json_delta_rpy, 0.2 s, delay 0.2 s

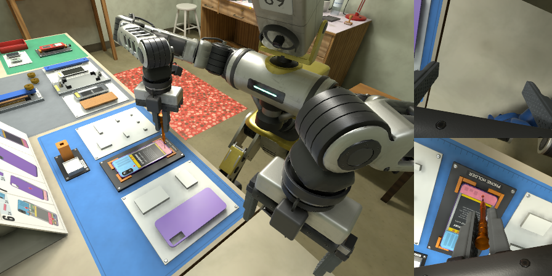R 352 -161 96, 0 0 -100, -49 87 0, 13. L 450 250 177, 0 0 -100, 0 100 0, 110. Base. Camera 661 275 523, -56 -49 -66, -68 73 4

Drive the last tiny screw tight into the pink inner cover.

{"right": {"position": {"x": -0.2, "y": -0.6, "z": 0.0}, "rotation": {"roll": 0.4, "pitch": 0.2, "yaw": -24.2}, "grip": 0.00}}
